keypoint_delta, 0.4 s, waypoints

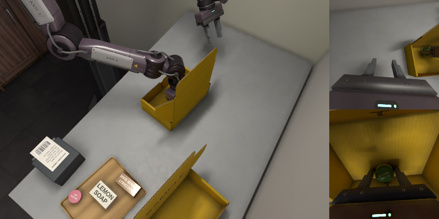R 82 814 485, 20 97 -17, 67 -1 74, 64. L 216 669 729, 36 83 -43, -76 0 -65, 44. Base. Camera 834, 1 87 50, 100 -1 0

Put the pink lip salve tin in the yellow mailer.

R500464500 L500500500 B500500500
